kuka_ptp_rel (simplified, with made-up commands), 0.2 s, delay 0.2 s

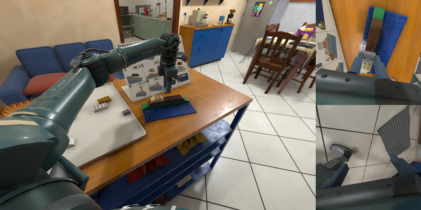R joints 28 52 -123 86 -127 32 -67, 6 -339 481, -43 0 -90, -69 -64 33, 110. L joints 91 35 -82 62 -94 97 -18, 593 276 961, 1 0 -100, -70 -71 -1, 31. Torso joints 352. Base. Head 30 39. Camera 104 43 1292, 67 39 -63, 50 -86 0

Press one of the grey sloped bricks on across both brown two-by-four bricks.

R: PTP_REL {A1 0.00, A2 0.01, A3 0.01, A4 0.04, A5 -0.05, A6 0.03, A7 0.05}
L: GRIP(23.9)
